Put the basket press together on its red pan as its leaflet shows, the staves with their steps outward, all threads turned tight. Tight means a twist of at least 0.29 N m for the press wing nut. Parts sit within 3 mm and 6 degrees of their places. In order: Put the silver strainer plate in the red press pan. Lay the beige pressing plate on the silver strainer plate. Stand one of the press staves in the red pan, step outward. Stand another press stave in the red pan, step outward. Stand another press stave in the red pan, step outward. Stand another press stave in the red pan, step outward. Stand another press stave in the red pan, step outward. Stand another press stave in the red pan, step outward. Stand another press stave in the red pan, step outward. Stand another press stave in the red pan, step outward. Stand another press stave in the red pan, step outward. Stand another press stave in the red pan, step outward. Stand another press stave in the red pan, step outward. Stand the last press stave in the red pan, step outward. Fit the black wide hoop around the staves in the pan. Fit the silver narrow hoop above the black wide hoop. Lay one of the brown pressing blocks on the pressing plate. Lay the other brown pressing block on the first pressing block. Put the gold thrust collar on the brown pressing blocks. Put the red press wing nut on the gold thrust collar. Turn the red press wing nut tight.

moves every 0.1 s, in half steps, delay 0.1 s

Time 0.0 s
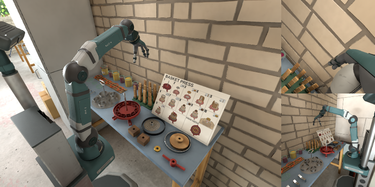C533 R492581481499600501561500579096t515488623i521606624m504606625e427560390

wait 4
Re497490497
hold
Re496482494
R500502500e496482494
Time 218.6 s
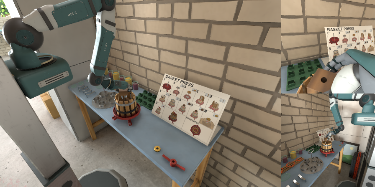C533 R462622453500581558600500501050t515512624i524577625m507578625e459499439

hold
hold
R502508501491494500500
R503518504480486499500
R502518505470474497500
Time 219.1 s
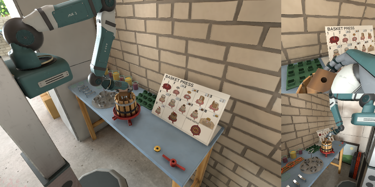C533 R462624453498584555600500504050t515512624i524577625m507578625e459499439

R501514507464466496500
R501510507462462492500
R501508507462458490500
R501508507466456488500
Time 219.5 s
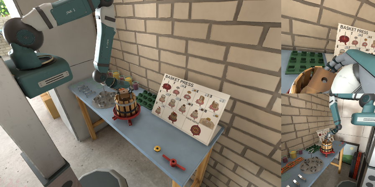C533 R462627453492595532596499528050t515512624i524577625m507578625e456493439

R499508506469456487500
R499508506471456486500
R499510506474456485500
R497514505478462485500
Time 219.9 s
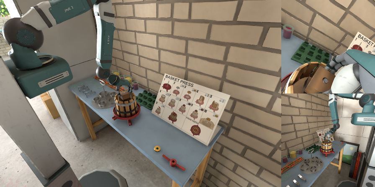C533 R462629454495600507583500556050t515512624i524577625m507578625e454490441

R496520503484470488500t501505500i500497500m499497500
R499524502491482491500t500502500i500499500m500499500
R500526500t500499500i500501500m500501500
R500518500t500497500i500503500m500503500
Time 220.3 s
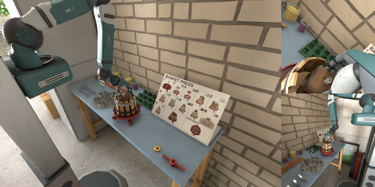C533 R462634454503600497571500571051t515512625i524578625m507578626e454495442

Rt500496500i500504500m500504500
hold
Rt500499500i500504500m500503500
R500496500t500501500
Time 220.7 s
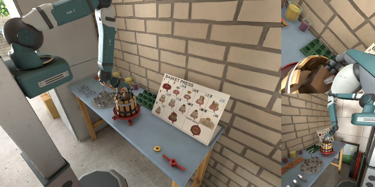C533 R462635454503600498571500571059t515508625i524582625m507582626e454496443

R500480500m500502500
R498460499
R499454502t500501500
R499460502
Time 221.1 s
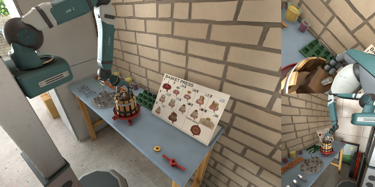C533 R462630454503600498571500570060t515509625i524584625m507584625e453489441

R500476500
hold
hold
hold
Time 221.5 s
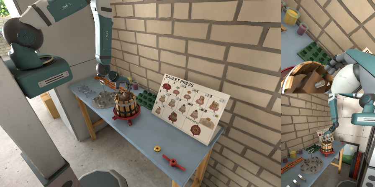C533 R462626454503600498571500571060t515509625i524584625m507584625e452486440

Ri499501500m500499500
Rt500495501i498507501m499488496
Rt500487500i495514500m498470480
Rt500482499i494517499m499464462
Rt500484498i494514498m501474460
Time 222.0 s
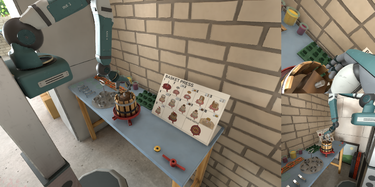C533 R462626454503600498571500570064t515497625i519599626m505554604e452486440

Ri496507498
Rm501497489
Rm500499494
Rm500501495
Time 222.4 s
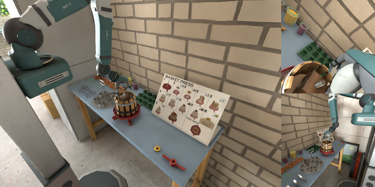C533 R462626454503600498571500570070t515488623i516604624m506543578e452486440

R508500488500504500500t500511501i499487501
R521504466500512500500
R539510439500522500500t500513500i500488498
R556516414502532501500t500510496i500490489
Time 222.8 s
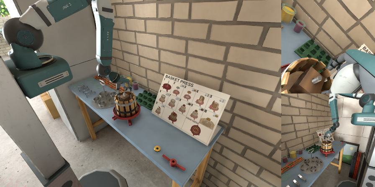C533 R466627448502600497576500565052t515500624i515590625m506544574e456487436

R566524399502538501500t500512489i501488482
R567536392502540501500t501512484i501491486
R569548393500540500500i501497493
R566558394500538500500t500504492i500499498
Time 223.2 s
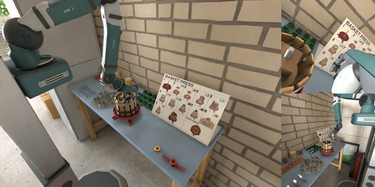C533 R479634428501600498591500541031t516515610i516577608m506544574e469494420

R566564394500536500500t499502500i500498499
R565564396500534500500t499500500i500499500
R565564396500534500500t500500499i500501500
R564560393501534498500i500501500
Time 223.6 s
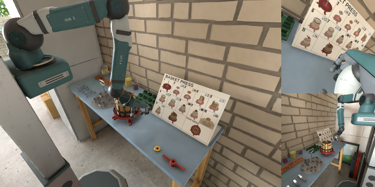C533 R492647408500600499598501518029t516516608i516577608m506544574e477507402

R565558392501532498500
R568556391500530500500
R561558399500526500500
R553566412501522498500
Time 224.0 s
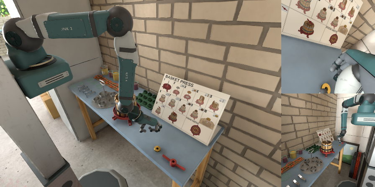C533 R505659387499600500600501496029t516516607i516577607m506544574e479518385

R535568439501516498500
R518560469
R506540487
R500518496
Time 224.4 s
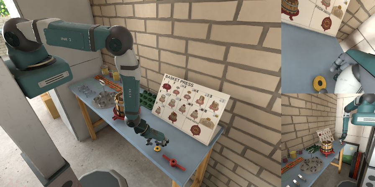C533 R510671379500600500599500489029t516516607i516577607m506544574e478530379

hold
hold
hold
R502514501
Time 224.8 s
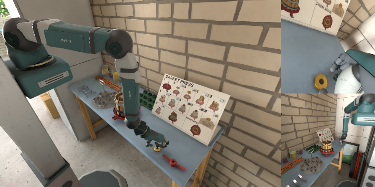C533 R509671379500600500599500489029t516516607i516577607m506544574e478531379

R504528502t500505499i500495500
R502536501
R500530500t501505500i501495500
R500518500i501495500
